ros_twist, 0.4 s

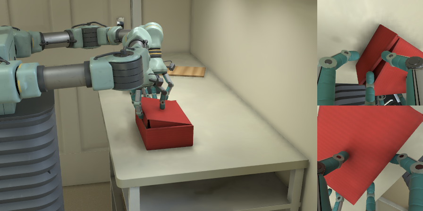R 518 -6 98, 11 -1 -99, -99 4 -11, 83, tips 0 -54 146, 40 25 147, -40 25 146. L 587 127 84, -2 -33 -94, 84 -51 17, 49, tips 0 33 146, 28 -16 146, -28 -17 146. Base. Camera 233 -1327 641, 22 90 -37, 97 -24 0

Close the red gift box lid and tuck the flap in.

right_twist: {linear: {x: 0.001, y: 0.001, z: -0.008}, angular: {x: 0.02, y: 0.38, z: 0.01}}
right_gripper: {position: 0.082}
right_thumb: {thumb_x: 0.000, thumb_y: -0.002, thumb_z: 0.000}
right_index: {index_x: 0.002, index_y: 0.004, index_z: 0.000}
right_middle: {middle_x: -0.002, middle_y: 0.001, middle_z: 0.000}
left_twist: {linear: {x: 0.000, y: 0.000, z: 0.000}, angular: {x: 0.00, y: 0.00, z: 0.00}}
left_gripper: {position: 0.037}
left_thumb: {thumb_x: 0.000, thumb_y: -0.017, thumb_z: -0.003}
left_index: {index_x: -0.017, index_y: 0.010, index_z: -0.005}
left_middle: {middle_x: 0.024, middle_y: 0.012, middle_z: -0.008}
cmd_vel: {linear: {x: 0.000, y: 0.000}, angular: {z: 0.000}}
